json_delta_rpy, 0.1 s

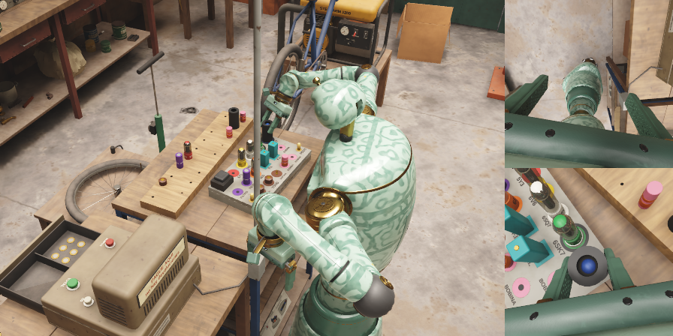R 430 -431 113, 34 45 -83, 80 -60 0, 43. L 153 452 334, 0 -1 -100, 90 -43 0, 110. Base. Camera -83 1302 1390, 24 -73 -64, -95 -31 0

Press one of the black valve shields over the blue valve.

{"right": {"grip": 0.30}}
